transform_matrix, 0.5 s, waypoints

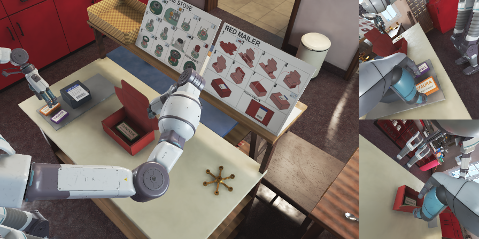R 704 -168 238, 14 39 -91, -93 38 2, 21, tips 21 29 153, 22 87 155, 9 55 93. L 453 440 77, 0 -2 -100, -15 99 -2, 68, tips 21 -14 153, 30 -101 155, 6 -102 154. Base. Camera 85 -883 1302, 47 45 -76, 69 -73 0
right matrix: -0.350 -0.927 0.137 0.704 -0.839 0.375 0.394 -0.168 -0.416 0.023 -0.909 0.238; gripper: 0.021; thumb: 0.021 0.029 0.153; index: 0.022 0.087 0.155; middle: 0.009 0.055 0.093
left matrix: -0.989 -0.147 0.001 0.453 -0.147 0.989 -0.019 0.440 0.002 -0.019 -1.000 0.077; gripper: 0.068; thumb: 0.021 -0.014 0.153; index: 0.030 -0.101 0.155; middle: 0.006 -0.102 0.154
base: 0.000 0.000 0.000

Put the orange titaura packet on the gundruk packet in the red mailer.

right matrix: -0.349 -0.927 0.138 0.704 -0.840 0.375 0.393 -0.168 -0.416 0.021 -0.909 0.238
left matrix: -0.989 -0.148 0.006 0.452 -0.148 0.989 -0.013 0.440 -0.005 -0.014 -1.000 0.032; gripper: 0.063; thumb: 0.021 -0.018 0.153; index: 0.030 -0.098 0.155
base: -0.001 -0.001 0.000
